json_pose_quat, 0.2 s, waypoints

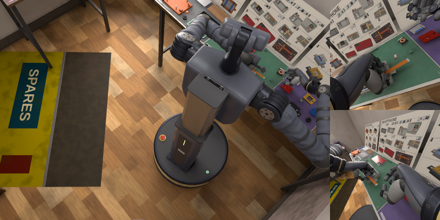R 382 -201 922, -32 71 -63, 91 42 0, 2, tips 17 34 106, 18 60 108, 6 43 74, -10 40 66, -21 39 59. L 380 -48 849, 1 -12 -99, -100 9 -3, 0, tips 17 -36 106, 19 -56 108, 7 -44 69, -10 -41 61, -22 -40 55. Base. Camera -596 -141 2164, 33 22 -92, 62 -79 4
{"right": {"position": [0.382, -0.201, 0.922], "rotation": [0.362, -0.488, -0.760, -0.233], "gripper": 0.002, "thumb": [0.017, 0.034, 0.106], "index": [0.018, 0.060, 0.108], "middle": [0.006, 0.043, 0.074], "ring": [-0.010, 0.040, 0.066], "little": [-0.021, 0.039, 0.059]}, "left": {"position": [0.380, -0.048, 0.849], "rotation": [0.035, 0.674, -0.736, 0.049], "gripper": 0.000, "thumb": [0.017, -0.036, 0.106], "index": [0.019, -0.056, 0.108], "middle": [0.007, -0.044, 0.069], "ring": [-0.010, -0.041, 0.061], "little": [-0.022, -0.040, 0.055]}, "base": [0.000, 0.000, 0.000]}

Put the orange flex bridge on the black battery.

{"right": {"position": [0.382, -0.201, 0.923], "gripper": 0.003, "little": [-0.021, 0.040, 0.059]}, "left": {"position": [0.403, 0.002, 0.848], "rotation": [0.036, 0.651, -0.756, 0.050], "thumb": [0.017, -0.037, 0.105], "index": [0.019, -0.054, 0.107], "middle": [0.006, -0.044, 0.069], "ring": [-0.010, -0.041, 0.062]}}
